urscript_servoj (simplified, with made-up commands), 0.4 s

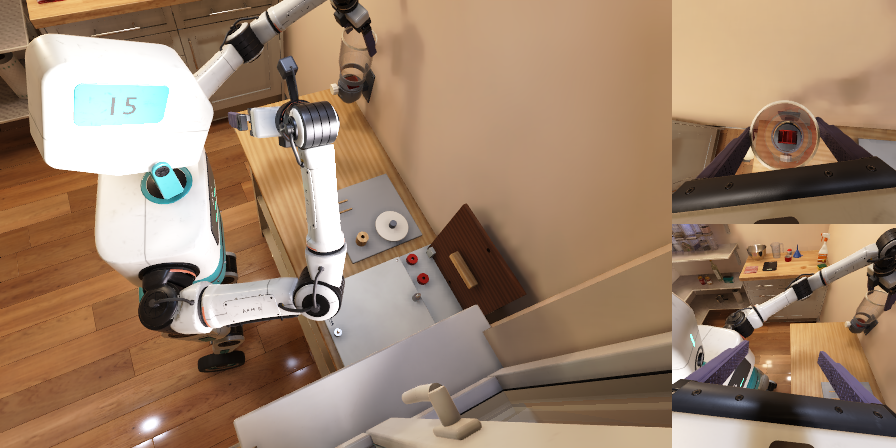R joints 108 11 -41 85 -57 95 5, 290 77 1395, -22 70 -68, 98 14 -17, 128. L joints 98 47 -57 51 -124 97 19, 632 535 1194, 42 20 -89, 43 -91 0, 112. Torso joints 399. Base. Camera 257 -476 2012, 18 42 -89, 97 -20 10
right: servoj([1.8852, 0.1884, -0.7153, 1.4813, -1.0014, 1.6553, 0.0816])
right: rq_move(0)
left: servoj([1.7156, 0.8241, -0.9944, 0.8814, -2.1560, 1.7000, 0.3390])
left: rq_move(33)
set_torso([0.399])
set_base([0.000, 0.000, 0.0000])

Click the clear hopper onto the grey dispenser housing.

right: servoj([1.8849, 0.1890, -0.7149, 1.4825, -1.0012, 1.6552, 0.0820])
left: servoj([1.6406, 0.8701, -0.9840, 0.9620, -2.1315, 1.6683, 0.3810])
left: rq_move(48)
set_base([0.000, 0.000, -0.0003])
